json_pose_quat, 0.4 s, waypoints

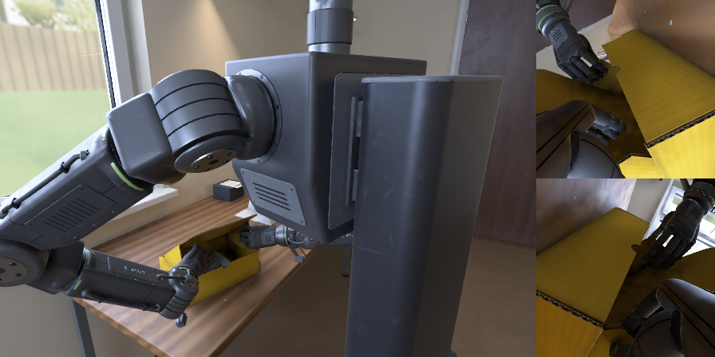R 428 -109 103, 96 -4 -28, 7 99 8, 0, tips 12 30 104, 17 41 105, 3 43 105, -11 45 102, -24 42 92. L 427 97 103, 96 3 -28, -6 99 -9, 79, tips 13 7 104, 18 -86 105, 4 -85 105, -11 -86 102, -23 -84 88. Base. Camera -259 385 552, 73 -62 -29, -65 -76 -1
{"right": {"position": [0.428, -0.109, 0.103], "rotation": [0.599, 0.051, 0.799, 0.014], "gripper": 0.000, "thumb": [0.012, 0.030, 0.104], "index": [0.017, 0.041, 0.105], "middle": [0.003, 0.043, 0.105], "ring": [-0.011, 0.045, 0.102], "little": [-0.024, 0.042, 0.092]}, "left": {"position": [0.427, 0.097, 0.103], "rotation": [0.599, -0.049, 0.799, -0.019], "gripper": 0.079, "thumb": [0.013, 0.007, 0.104], "index": [0.018, -0.086, 0.105], "middle": [0.004, -0.085, 0.105], "ring": [-0.011, -0.086, 0.102], "little": [-0.023, -0.084, 0.088]}, "base": [0.000, 0.000, 0.000]}

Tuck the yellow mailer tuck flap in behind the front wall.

{"right": {"rotation": [0.599, 0.052, 0.799, 0.014], "thumb": [0.013, 0.041, 0.100], "index": [0.016, 0.032, 0.101], "middle": [0.003, 0.041, 0.105], "little": [-0.023, 0.042, 0.092]}, "left": {"position": [0.384, 0.114, 0.119], "index": [0.018, -0.085, 0.106], "little": [-0.023, -0.085, 0.088]}}
